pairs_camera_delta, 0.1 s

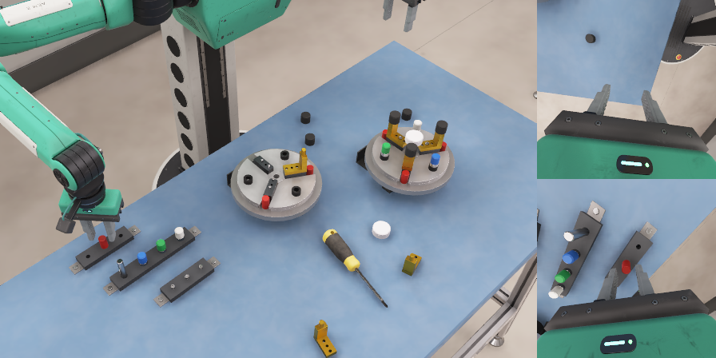R -344 113 1327, 0 66 75, -100 -5 5, 32. L 314 -386 1569, 1 67 75, -66 -56 50, 56. Base. Camera 1116, 0 -66 -75

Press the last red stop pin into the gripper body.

R: position x=+0 y=+6 z=+6 rotation rx=-0.1 ry=+0.0 rz=+0.0 | L: position x=+0 y=+0 z=+0
